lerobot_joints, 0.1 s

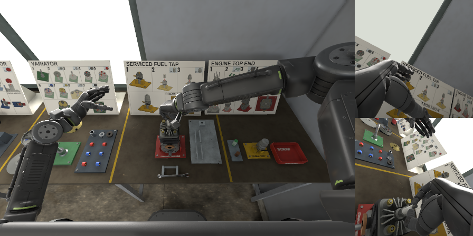R joints 99 25 -114 113 57 -41 55, 458 34 218, 0 0 -100, 64 77 0, 2, tips 15 26 91, 16 45 92, 5 37 55, -9 35 49, -18 34 45. L joints -7 34 14 117 84 -37 32, 503 255 299, 38 -90 -22, -92 -35 -17, 81, tips 13 10 103, 18 -89 104, 3 -89 105, -11 -90 102, -24 -88 86. Torso joints 811. Base. Head 0 53. Camera 127 0 673, 60 0 -80, 0 -100 0
{"right_j1.pos": 98.7, "right_j2.pos": 25.3, "right_j3.pos": -114.1, "right_j4.pos": 113.1, "right_j5.pos": 57.2, "right_j6.pos": -41.4, "right_j7.pos": 55.4, "right_grip.pos": 2, "right_thumb_x.pos": 14.9, "right_thumb_y.pos": 26.3, "right_thumb_z.pos": 90.9, "right_index_x.pos": 16.1, "right_index_y.pos": 45.0, "right_index_z.pos": 91.6, "right_middle_x.pos": 5.2, "right_middle_y.pos": 36.9, "right_middle_z.pos": 54.9, "right_ring_x.pos": -8.8, "right_ring_y.pos": 35.2, "right_ring_z.pos": 48.9, "right_little_x.pos": -18.0, "right_little_y.pos": 34.4, "right_little_z.pos": 44.5, "left_j1.pos": -6.7, "left_j2.pos": 34.1, "left_j3.pos": 13.6, "left_j4.pos": 116.8, "left_j5.pos": 84.5, "left_j6.pos": -37.0, "left_j7.pos": 32.3, "left_grip.pos": 100, "left_thumb_x.pos": 12.6, "left_thumb_y.pos": 10.3, "left_thumb_z.pos": 103.3, "left_index_x.pos": 17.8, "left_index_y.pos": -89.0, "left_index_z.pos": 104.3, "left_middle_x.pos": 3.3, "left_middle_y.pos": -89.5, "left_middle_z.pos": 105.3, "left_ring_x.pos": -10.6, "left_ring_y.pos": -90.1, "left_ring_z.pos": 102.1, "left_little_x.pos": -23.6, "left_little_y.pos": -87.9, "left_little_z.pos": 85.7, "t1.pos": 811.4, "forward.pos": 0.0, "left.pos": 0.0, "turn_left.pos": 0.0, "pan.pos": -0.1, "tilt.pos": 52.8}

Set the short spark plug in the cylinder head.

{"right_j1.pos": 98.7, "right_j2.pos": 25.1, "right_j3.pos": -114.0, "right_j4.pos": 112.8, "right_j5.pos": 57.2, "right_j6.pos": -41.7, "right_j7.pos": 55.7, "right_grip.pos": 0, "right_thumb_x.pos": 14.9, "right_thumb_y.pos": 31.2, "right_thumb_z.pos": 89.9, "right_index_x.pos": 16.6, "right_index_y.pos": 41.8, "right_index_z.pos": 89.8, "right_middle_x.pos": 5.2, "right_middle_y.pos": 36.9, "right_middle_z.pos": 55.7, "right_ring_x.pos": -8.9, "right_ring_y.pos": 35.4, "right_ring_z.pos": 48.6, "right_little_x.pos": -17.7, "right_little_y.pos": 34.4, "right_little_z.pos": 44.5, "left_j1.pos": -6.6, "left_j2.pos": 34.1, "left_j3.pos": 13.6, "left_j4.pos": 116.6, "left_j5.pos": 84.5, "left_j6.pos": -37.0, "left_j7.pos": 32.3, "left_grip.pos": 100, "left_thumb_x.pos": 12.6, "left_thumb_y.pos": 10.3, "left_thumb_z.pos": 103.3, "left_index_x.pos": 17.8, "left_index_y.pos": -89.0, "left_index_z.pos": 104.3, "left_middle_x.pos": 3.3, "left_middle_y.pos": -89.5, "left_middle_z.pos": 105.3, "left_ring_x.pos": -10.6, "left_ring_y.pos": -90.1, "left_ring_z.pos": 102.1, "left_little_x.pos": -23.6, "left_little_y.pos": -87.9, "left_little_z.pos": 85.7, "t1.pos": 811.3, "forward.pos": 0.1, "left.pos": 0.0, "turn_left.pos": 0.0, "pan.pos": -0.1, "tilt.pos": 52.8}
